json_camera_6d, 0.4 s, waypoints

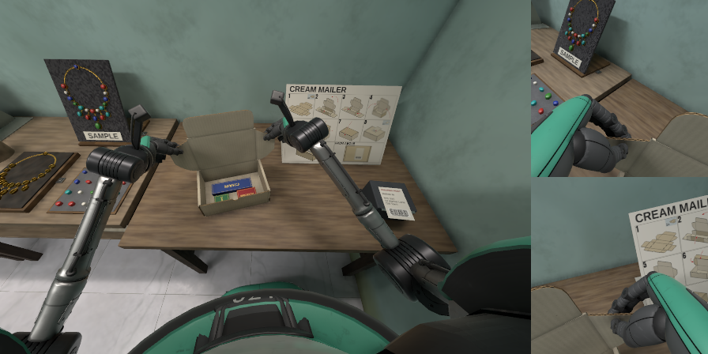R 4 -134 581, -66 19 73, 45 -68 58, 0, tips 13 42 123, 23 53 125, 7 58 126, -10 42 57, -22 41 52. L -266 -83 537, 44 -2 90, 81 43 -39, 0, tips 12 -40 123, 23 -50 125, 6 -56 126, -10 -41 57, -22 -40 52. Base. Head -7 49. Camera 571, 1 -61 -79
{"right": {"position": [0.004, -0.134, 0.581], "rotation": [-0.609, -0.708, -0.358, 0.448, -0.679, 0.582], "gripper": 0.000, "thumb": [0.013, 0.042, 0.123], "index": [0.023, 0.053, 0.125], "middle": [0.007, 0.058, 0.126], "ring": [-0.010, 0.042, 0.057], "little": [-0.022, 0.041, 0.052]}, "left": {"position": [-0.266, -0.083, 0.537], "rotation": [0.382, -0.901, -0.205, 0.813, 0.433, -0.388], "gripper": 0.000, "thumb": [0.012, -0.040, 0.123], "index": [0.023, -0.050, 0.125], "middle": [0.006, -0.056, 0.126], "ring": [-0.010, -0.041, 0.057], "little": [-0.022, -0.040, 0.052]}, "base": [0.000, 0.000, 0.000], "head": [-0.117, 0.850]}

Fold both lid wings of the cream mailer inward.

{"right": {"position": [-0.012, -0.114, 0.571], "rotation": [-0.470, -0.839, -0.274, 0.664, -0.541, 0.517], "gripper": 0.000, "thumb": [0.018, 0.049, 0.121], "index": [0.023, 0.049, 0.123], "middle": [0.006, 0.047, 0.121], "ring": [-0.011, 0.042, 0.056], "little": [-0.021, 0.041, 0.052]}, "left": {"position": [-0.242, -0.071, 0.532], "rotation": [0.198, -0.965, -0.172, 0.928, 0.240, -0.283], "gripper": 0.000, "thumb": [0.018, -0.047, 0.121], "index": [0.022, -0.045, 0.123], "middle": [0.006, -0.046, 0.121], "ring": [-0.010, -0.043, 0.055], "little": [-0.022, -0.042, 0.051]}, "base": [0.000, 0.000, 0.000], "head": [-0.118, 0.849]}
